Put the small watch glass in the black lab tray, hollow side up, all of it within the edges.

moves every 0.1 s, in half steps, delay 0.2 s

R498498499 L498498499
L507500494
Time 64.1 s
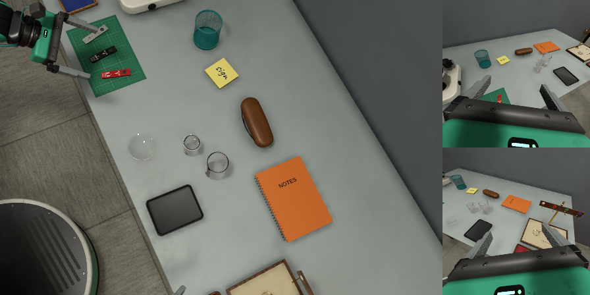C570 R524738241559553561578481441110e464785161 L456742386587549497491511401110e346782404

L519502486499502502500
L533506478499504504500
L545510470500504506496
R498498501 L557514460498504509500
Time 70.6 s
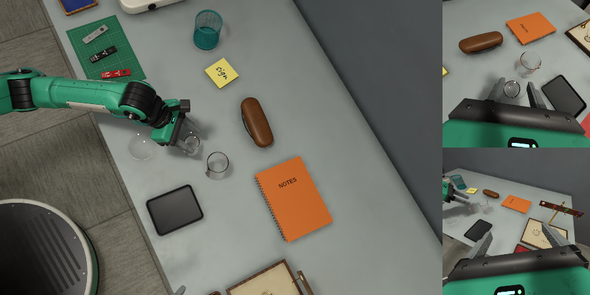C570 R524738241559553561579481441110e464785161 L520778344565573481472500404049e406781378

L474492405501492502500e523514450
L474512405500492500500
L475524409500492500500
L479534423500492500500e508508477
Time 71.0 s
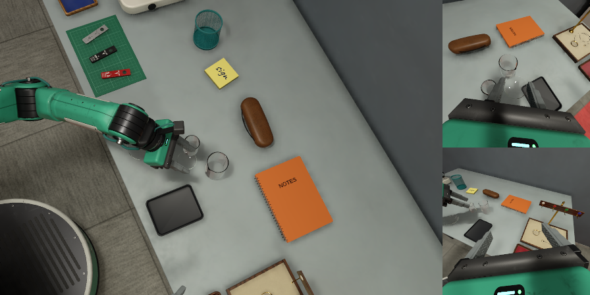C570 R524738241559553561579481441110e464785161 L515772323566574485478500402049e412783368

L481540435500494500500e507492504
L484546453501496502500e503490512
L487548464501496502500e501492510
L491542476e500490513
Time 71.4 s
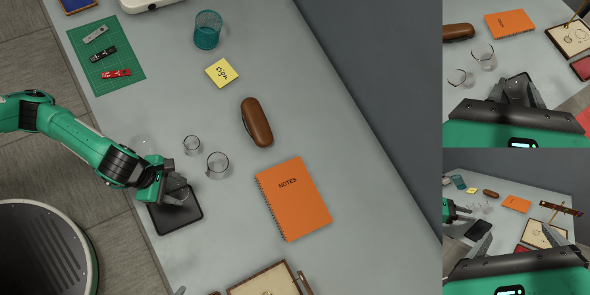C570 R524738241559553561579481441110e465785161 L511779308566574489483500401049e413784366

L494536487e496500507
L496528493e494508500
L497522497498500501497e493510498
L498508501499500498497
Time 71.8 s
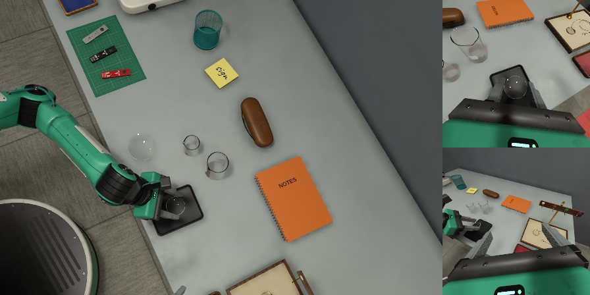C570 R524738241559553561579481441110e464785161 L510789302566574491485501401049e412783368

L496502501500500500497
L496498501500500500497
L498498501500500500497
L498498501500500500497
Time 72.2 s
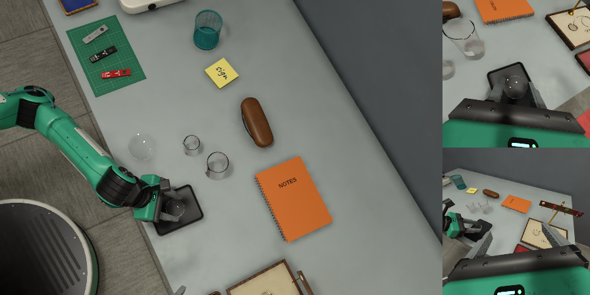C570 R524738241559553561579481441110e465785161 L509792302566574490485500401049e411784367

L498498501500500500497
L498496501500498500497
L498496501500498500497
L498498501
L498500501
L499508502499502498497
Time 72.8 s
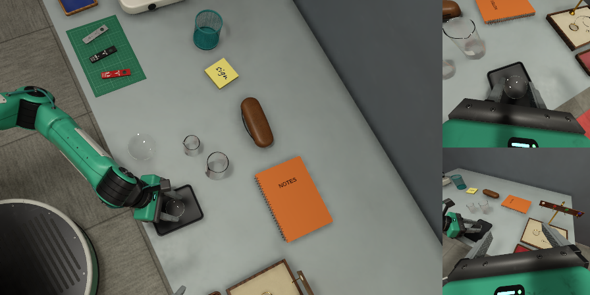C570 R524738241559553561579481441110e465785161 L509792302566575491486500401049e411784367

L499518502499502498497
L497522503500500500497
L498520501
L498516501
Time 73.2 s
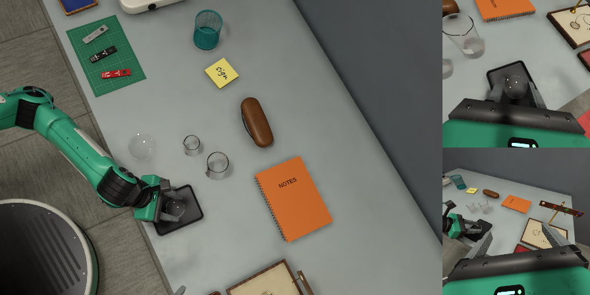C570 R524738241559553561579481441110e465785161 L510795302566574490485500401049e410785368

L498512501499500498500
L498508501
L498504501
hold
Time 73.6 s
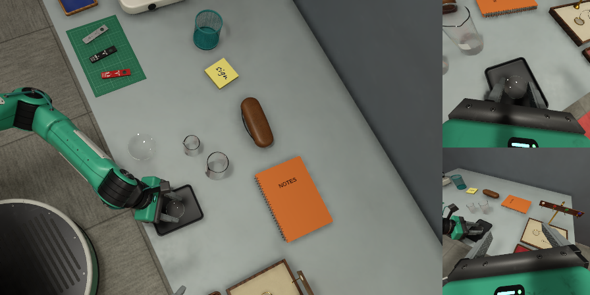C570 R524738241559553561579481441110e465785161 L510799302567574490486500401049e409787367

hold
hold
L496498501500500500510
L498498501500500500507
hold
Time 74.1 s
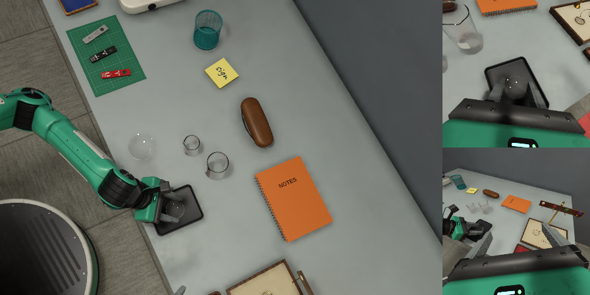C570 R524738241559553561579481441110e465785161 L510799302567574490486500401049e408787367

hold
L496496501500500500507
hold
L498498501
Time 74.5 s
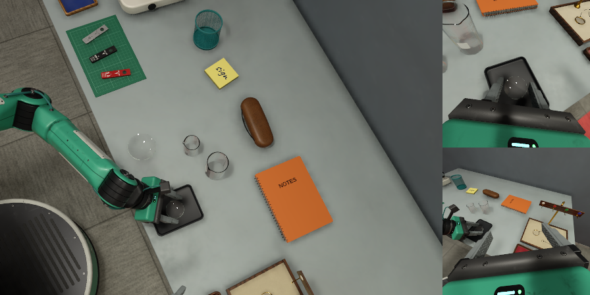C570 R524738241559553561579481441110e465785161 L510800302566574490486500401057e408787367

hold
L498490499
L496474499
L490456501
L482442503
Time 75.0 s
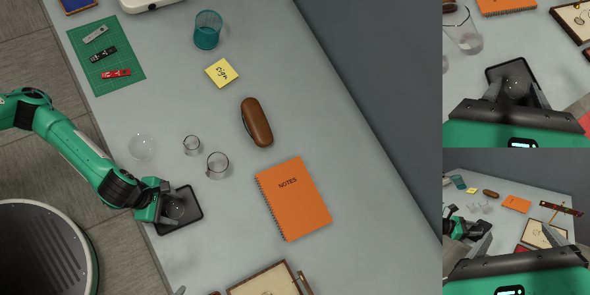C570 R524738241559553561579481441110e465785161 L509798302566574490486500401063e409787367

L474438505501500502522
L468438505
L466442504501500502528
L466452504
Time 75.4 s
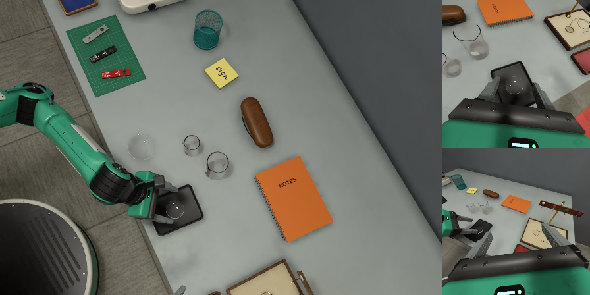C570 R524738241559553561579481441110e465785161 L505786303566575490486500401083e411783369

L468462505499500502509
L473472506
L480482504500500500500
hold
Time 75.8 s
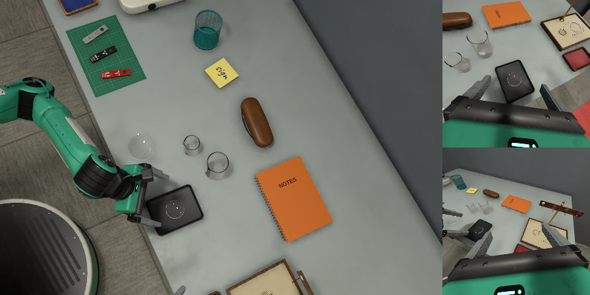C570 R524738241559553561579481441110e465785161 L499776304565575490486500401110e412780372

L498496501
hold
hold
hold
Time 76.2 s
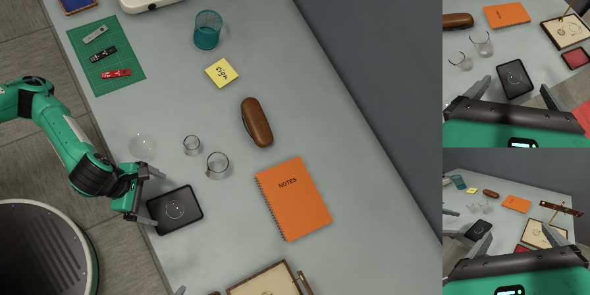C570 R524738241559553561579481441110e465785161 L497775304565575490486500401110e412779372

hold
hold
hold
hold
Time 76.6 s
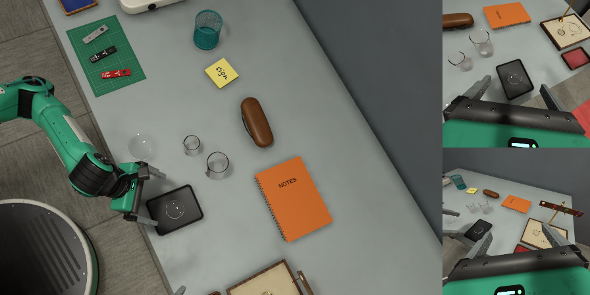C570 R524738241559553561579481441110e465785161 L497775304565575490486500401110e412779372

hold
hold
hold
hold
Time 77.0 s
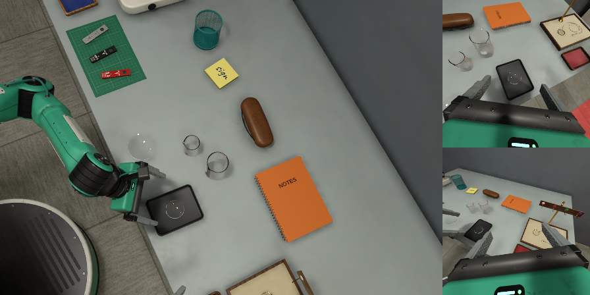C570 R524738241559553561579481441110e465785161 L497775304565575490486500401110e412779372

done
